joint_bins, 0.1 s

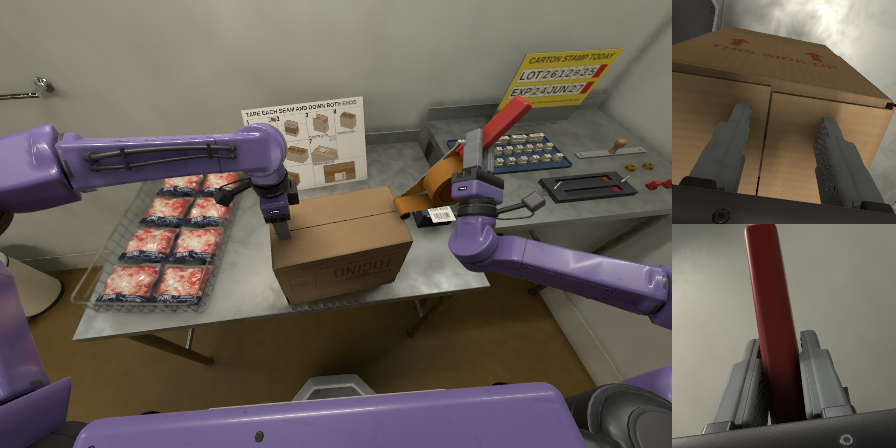R joints 81 81 75 133 154 -93 -2, 527 -314 424, 86 -16 49, 13 -86 -49, 26. L joints 117 32 64 105 -44 -88 9, 470 91 261, 1 0 -100, 99 14 1, 49. Torso joints 825. Base. Head -4 54. Camera 122 -6 732, 59 -4 -81, -7 -100 0

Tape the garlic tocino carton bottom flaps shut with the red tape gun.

134 118 125 131 124 132 96 0 128 128 128 128 128 128 128 136 128 128 128 128 128 128
